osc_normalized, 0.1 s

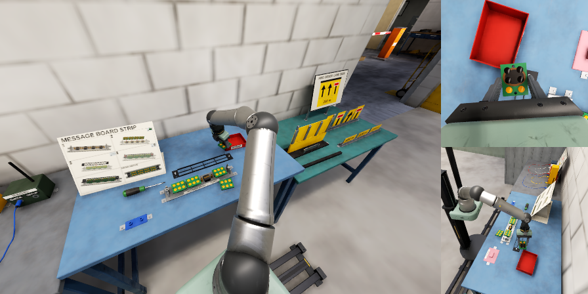R 595 -362 85, 2 -33 -94, -100 -9 2, 55. Base. Camera 1 100 713, 61 -44 -66, -59 -81 0

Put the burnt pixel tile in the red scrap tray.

[0.071, -0.124, -0.008, 0.002, -0.002, 0.042, 0.18, 0.000, 0.000, 0.000]
